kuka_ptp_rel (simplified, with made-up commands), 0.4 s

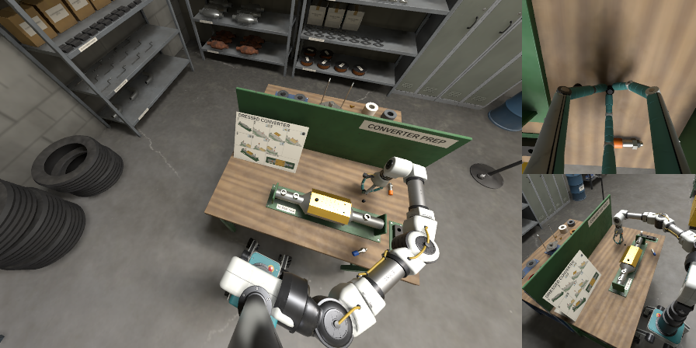R joints 89 41 -92 45 -90 84 -158, 704 -382 12, 0 -1 -100, 95 -32 0, 12, tips 0 -10 199, 12 7 199, -11 6 199. Torso joints 306. Base. Camera 98 18 991, 41 19 -89, 41 -91 -1

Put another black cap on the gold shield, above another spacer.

PTP_REL {A1 5.31, A2 4.31, A3 -1.31, A4 10.57, A5 0.83, A6 3.99, A7 6.17}
GRIP(0.4)
SET_index({index_x -0.8, index_y -0.1, index_z -1.0})
